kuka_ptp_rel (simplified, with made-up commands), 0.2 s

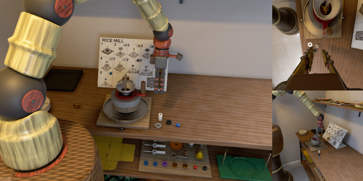R joints 43 35 29 74 0 42 -120, 516 -451 193, 0 0 -100, 98 -22 0, 32. Torso joints 393. Base. Camera -502 -225 840, 84 -10 -54, -11 -99 1

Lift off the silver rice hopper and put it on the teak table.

PTP_REL {A1 -1.88, A2 -3.86, A3 -0.79, A4 2.06, A5 0.02, A6 2.62, A7 1.91}
GRIP(72.4)
